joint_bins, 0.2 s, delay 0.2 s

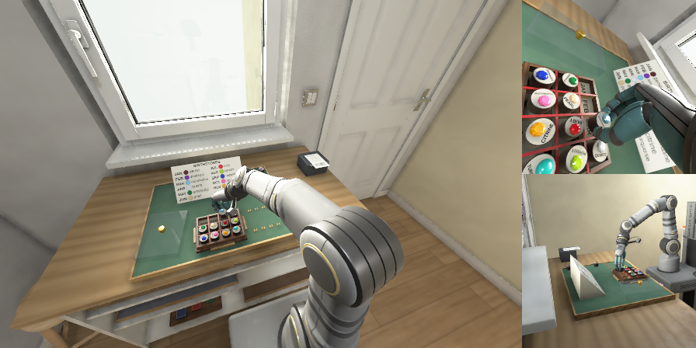R joints 7 0 18 117 37 35 -60, 449 152 71, 2 2 -100, 70 71 3, 21, tips 13 21 104, 18 56 105, 4 54 105. Torso joints 385. Base. Camera 22 135 569, 75 -22 -63, -28 -96 0

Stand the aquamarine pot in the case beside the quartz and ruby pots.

128 129 128 130 130 126 125 20 128 128 128 128 128 128 128 128 128 128 128 128 128
